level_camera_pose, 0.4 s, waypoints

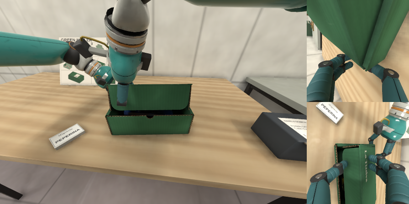R -83 134 260, -27 85 46, -2 -49 87, 48, tips 0 -32 145, 12 32 146, -12 33 146. L -104 215 394, 71 70 8, -68 71 -19, 22, tips 0 20 145, 12 -19 147, -12 -19 146. Base. Head 0 33. Camera 275, 0 54 84, 100 0 0
R479534315473585546498451587048t500500500i500500500m500500500 L474554348571570508432571481022t500500500i500500500m500500500 B500500500 E500500

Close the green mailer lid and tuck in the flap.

R480539312474588541497457590046t500502500m500501500 Lt500500501
